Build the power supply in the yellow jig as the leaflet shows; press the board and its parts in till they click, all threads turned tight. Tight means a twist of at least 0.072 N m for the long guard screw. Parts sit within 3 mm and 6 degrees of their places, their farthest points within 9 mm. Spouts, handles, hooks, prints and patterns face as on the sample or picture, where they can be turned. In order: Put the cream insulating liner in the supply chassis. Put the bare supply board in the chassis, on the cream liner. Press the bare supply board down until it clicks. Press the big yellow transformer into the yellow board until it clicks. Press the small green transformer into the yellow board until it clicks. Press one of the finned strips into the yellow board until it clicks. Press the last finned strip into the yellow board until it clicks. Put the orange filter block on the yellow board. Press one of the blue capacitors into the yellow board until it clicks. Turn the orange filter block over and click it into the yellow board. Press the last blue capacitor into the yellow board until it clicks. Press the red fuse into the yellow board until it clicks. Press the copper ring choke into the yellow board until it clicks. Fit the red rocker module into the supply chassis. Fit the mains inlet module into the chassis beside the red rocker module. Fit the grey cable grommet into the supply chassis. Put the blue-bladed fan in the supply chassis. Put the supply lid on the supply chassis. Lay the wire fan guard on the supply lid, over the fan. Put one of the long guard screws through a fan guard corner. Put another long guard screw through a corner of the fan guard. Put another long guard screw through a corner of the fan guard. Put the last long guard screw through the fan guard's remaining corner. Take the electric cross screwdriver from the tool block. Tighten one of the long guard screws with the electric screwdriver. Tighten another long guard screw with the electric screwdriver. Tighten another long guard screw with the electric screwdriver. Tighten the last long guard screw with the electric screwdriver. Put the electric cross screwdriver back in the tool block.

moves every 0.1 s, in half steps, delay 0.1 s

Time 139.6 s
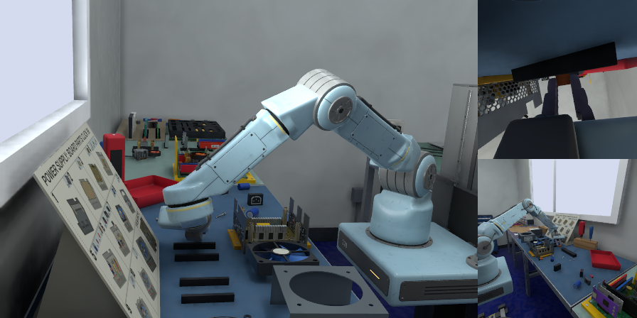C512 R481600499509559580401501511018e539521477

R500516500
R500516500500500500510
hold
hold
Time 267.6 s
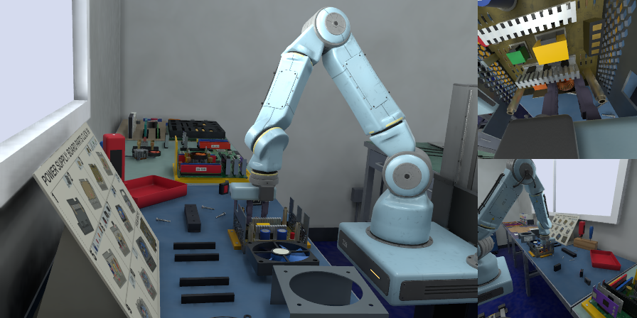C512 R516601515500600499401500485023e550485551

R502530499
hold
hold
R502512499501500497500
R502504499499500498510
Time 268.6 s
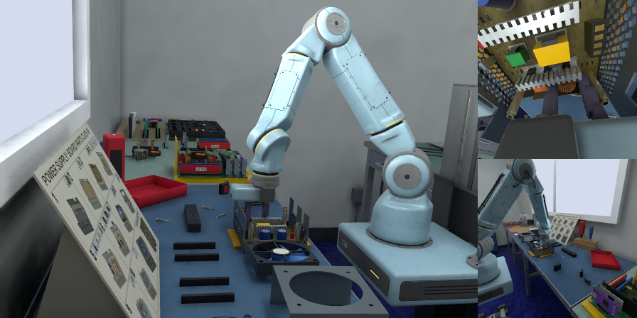C512 R516602515499600499401499485028e550484550

R502502499
R503498501
R503488501
R500474500e517490512
R500464500e526486512
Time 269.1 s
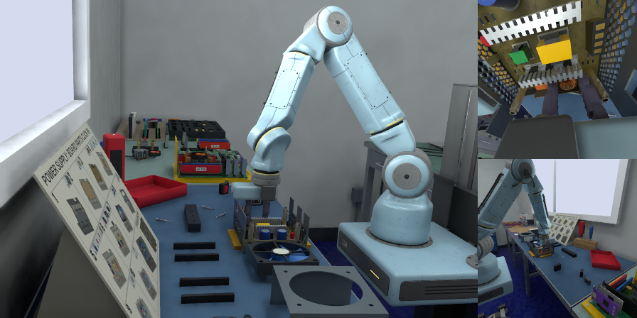C512 R517600515500600499401499485029e551484550

R499460503e530484512
R494456519500506500500e536482516
R487458542500514500493e537482522
R480474563500522500500e527490529
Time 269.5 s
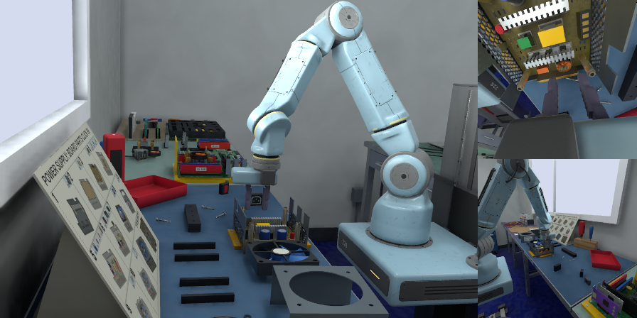C512 R516591518499600499401499488029e558480553

R475490577500526500500
R471504587499530498500
R469508597499534498500
R467512601502534499500
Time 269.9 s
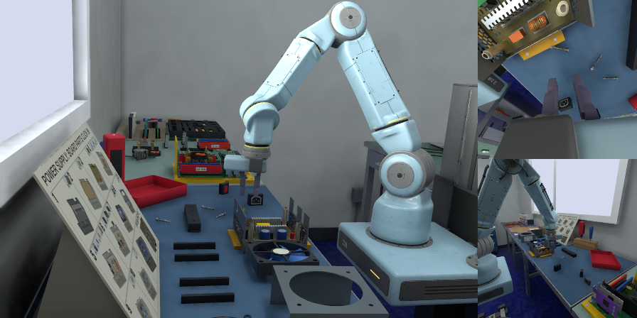C512 R511589535500600499400500509022e562479560

R467510605502536499500
R467510605500536500500
R468510604500534500500
R466510603502534499500
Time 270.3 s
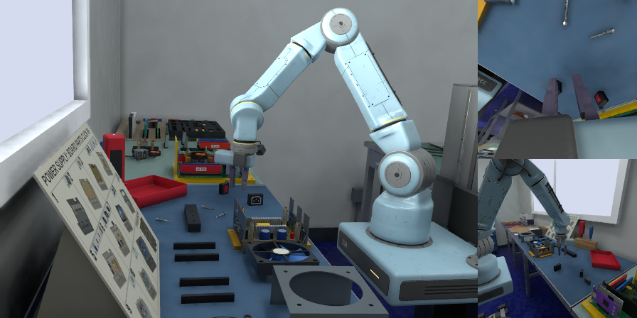C512 R504591558500600499406500535022e562483569

R466510603501536497500
R467510602500536500500e488532548
R469510597500532500500
R477508576500526500500
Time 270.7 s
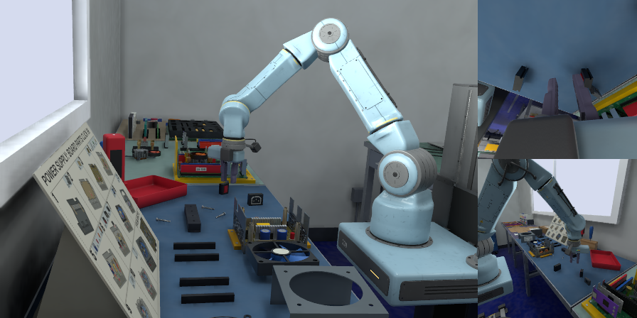C512 R497594580501600499419501558022e559489579

R482506555502520499500
R491502531
hold
hold
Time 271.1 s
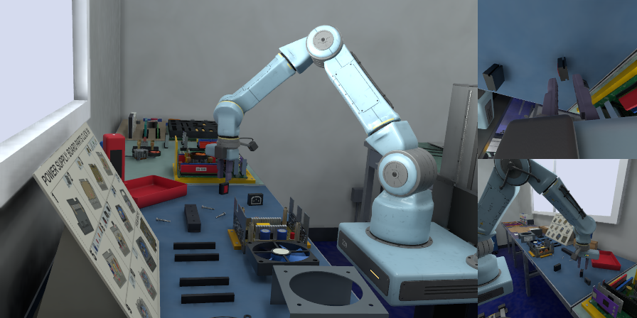C512 R494595590501600499426501567022e558493584

hold
hold
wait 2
R500514500
R500526500500502500500
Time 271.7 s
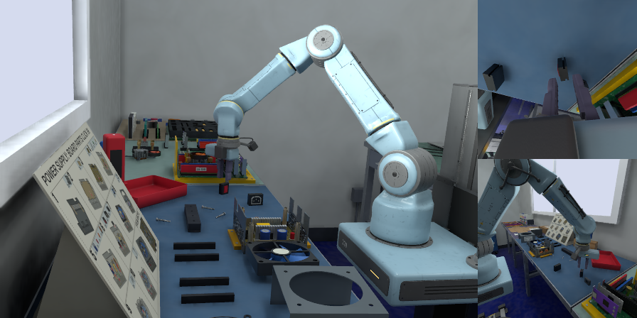C512 R494594590501600500426501567022e558493584

R498526501
R498518501
R498510501
R497504504
